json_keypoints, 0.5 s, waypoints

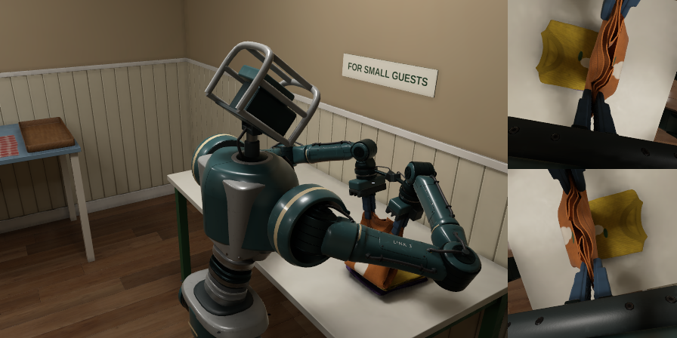R 451 -123 212, 4 25 -97, 100 -2 3, 6. L 455 -7 209, 2 -23 -97, -100 2 -2, 6. Base. Camera -488 -885 874, 47 80 -38, 86 -51 0
{"right": {"points": [447.1, -152.4, 328.0, 438.3, -122.7, 211.4, 464.5, -123.2, 212.2]}, "left": {"points": [452.5, 21.3, 325.6, 441.7, -6.2, 208.5, 467.6, -6.8, 209.1]}, "base": [0.0, 0.0, 0.000]}

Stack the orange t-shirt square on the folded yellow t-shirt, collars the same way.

{"right": {"points": [567.2, -155.3, 242.3, 546.1, -125.0, 127.5, 569.8, -125.3, 125.5]}, "left": {"points": [571.4, 18.6, 239.2, 547.7, -8.5, 124.1, 571.4, -9.2, 121.9]}, "base": [0.0, -0.1, 0.000]}
